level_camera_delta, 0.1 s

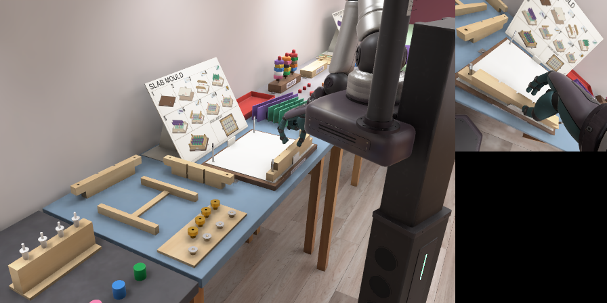R 213 583 1286, -3 100 1, -86 -3 52, 32, tips 15 23 125, 24 70 125, 7 70 125, -10 40 66, -21 39 59. Base. Camera 1524, 0 44 90, 100 -1 0

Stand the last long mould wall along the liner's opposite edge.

R516468535500501500501t500500500i500500500m500500500r500500501l500500500 B500500500
